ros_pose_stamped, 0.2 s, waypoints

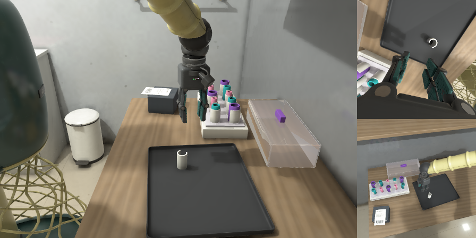R 656 -167 153, 0 1 -100, -100 -4 0, 43. Base. Camera 488 -894 526, 15 87 -47, 99 -17 0
pose: {position: {x: 0.6558, y: -0.1675, z: 0.1528}, orientation: {x: -0.720, y: 0.694, z: 0.003, w: 0.002}}
gripper: {position: 0.0433}
base: {forward: 0.0000, left: 0.0000, turn_left: 0.000}

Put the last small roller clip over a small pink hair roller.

pose: {position: {x: 0.6332, y: -0.1995, z: 0.1435}, orientation: {x: -0.660, y: 0.751, z: 0.001, w: -0.002}}
